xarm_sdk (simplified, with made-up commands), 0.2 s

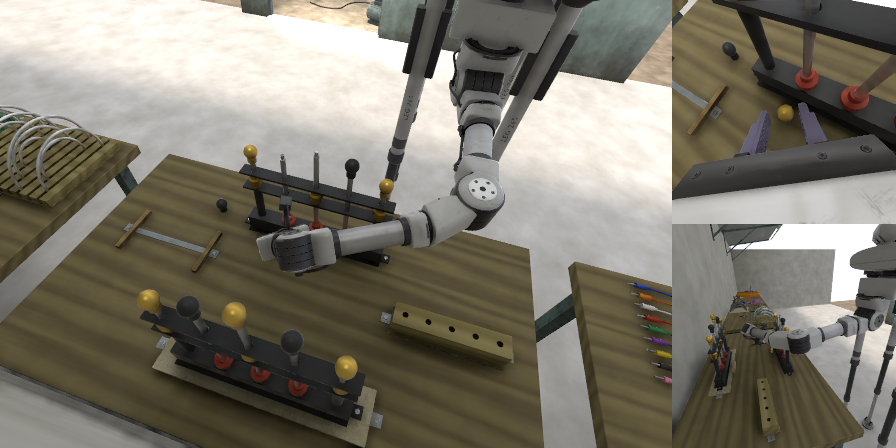R 684 -360 903, -54 -46 -70, -65 76 1, 40. Base. Camera 1105 -113 1556, -61 -15 -78, -31 95 5
arm.set_servo_cartesian([683.8, -360.5, 903.1, 179.1, -45.2, -138.9])
arm.set_gripper_position(309)
base.move(0.0, 0.0, 0.0)

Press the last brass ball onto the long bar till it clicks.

arm.set_servo_cartesian([683.0, -360.9, 900.8, 179.0, -45.3, -138.8])
base.move(-0.3, -0.1, 0.0)
